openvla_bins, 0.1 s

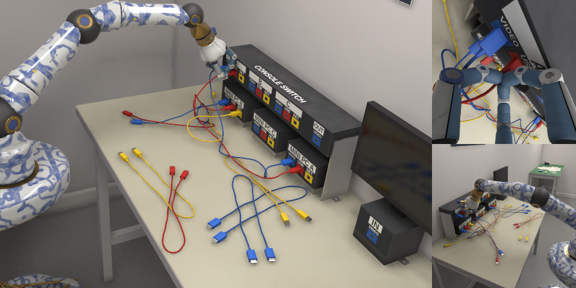R 36 -234 1748, 43 61 66, 76 14 -63, 0, tips 0 -11 133, 4 2 130, -8 4 134. Base. Camera 909, 7 -84 -53

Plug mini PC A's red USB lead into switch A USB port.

130 128 129 128 128 128 0 128 128 128 128 128 128 128 128 128 128 128 128
